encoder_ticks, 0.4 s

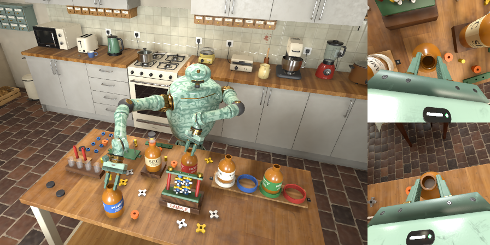R joints -35 122 23 66 106 -43 -129, 641 -653 180, 57 -38 -73, -55 -84 1, 38. L joints 114 -10 -89 71 -113 85 -2, 508 -194 178, 18 -33 -92, -87 -49 1, 37. Torso joints 222. Base. Camera 1548 -607 1106, -79 28 -54, 33 94 2
1655,3431,2313,2794,3251,1560,577,38,3340,1930,1037,2857,761,3015,2023,37,222,0,0,2048

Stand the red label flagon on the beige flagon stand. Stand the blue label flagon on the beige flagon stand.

1708,3429,2313,2806,3266,1509,573,0,3373,1937,1055,2861,778,3039,2014,27,223,0,0,2048
